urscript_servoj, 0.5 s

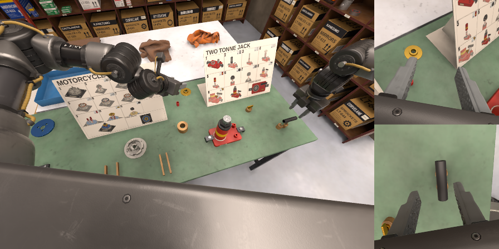R joints 95 49 -112 84 -72 -3 4, 560 -463 132, 7 -12 -99, -86 -52 0, 46. L joints 90 33 -100 125 -48 -53 -43, 569 95 244, 73 -35 -59, -44 -90 -1, 54. Torso joints 740. Base. Camera 117 7 670, 51 5 -86, 11 -99 0
servoj([1.6531, 0.8575, -1.9602, 1.4598, -1.2578, -0.0470, 0.0643]) # right
rq_move(147) # right
servoj([1.5660, 0.5765, -1.7479, 2.1782, -0.8445, -0.9178, -0.7472]) # left
rq_move(130) # left
set_torso([0.740])
set_base([0.000, 0.000, 0.0000])

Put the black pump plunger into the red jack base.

servoj([1.6018, 0.8431, -1.9341, 1.3114, -1.2493, 0.1043, 0.0752]) # right
servoj([1.5661, 0.5766, -1.7475, 2.1769, -0.8436, -0.9162, -0.7488]) # left
set_base([0.000, 0.000, 0.0006])
